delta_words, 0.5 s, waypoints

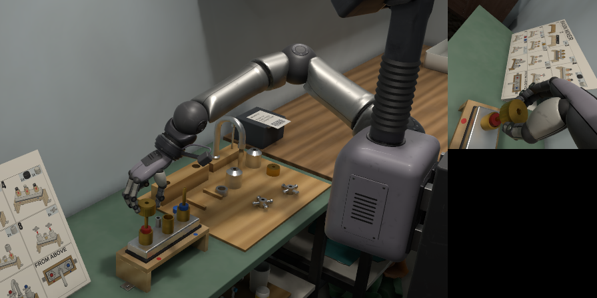R -107 748 1220, 1 100 -2, -90 0 -43, 31, tips 13 17 104, 19 61 105, 5 60 105, -8 36 47. Base. Camera 928, 3 45 89, 100 -7 0

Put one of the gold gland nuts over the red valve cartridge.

R down 25 close 15t501519495i499490498m500492498r500500500 B500500500
